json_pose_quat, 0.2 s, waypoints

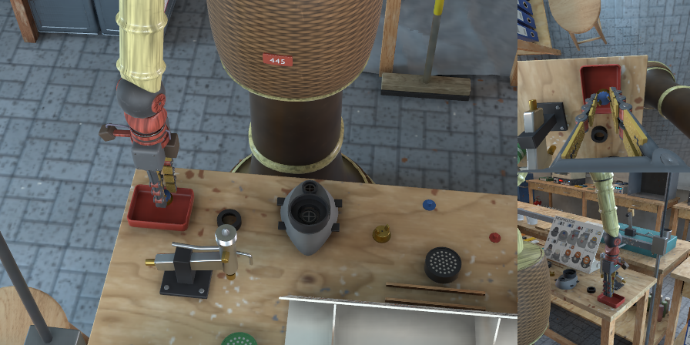R 492 -174 61, 0 1 -100, -100 -7 0, 26. Camera 1411 261 1405, -59 -15 -79, -21 98 -4
{"arm": {"position": [0.492, -0.174, 0.061], "rotation": [0.004, -0.733, 0.680, 0.001], "gripper": 0.026}}

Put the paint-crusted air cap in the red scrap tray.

{"arm": {"position": [0.492, -0.174, 0.062], "gripper": 0.017}}
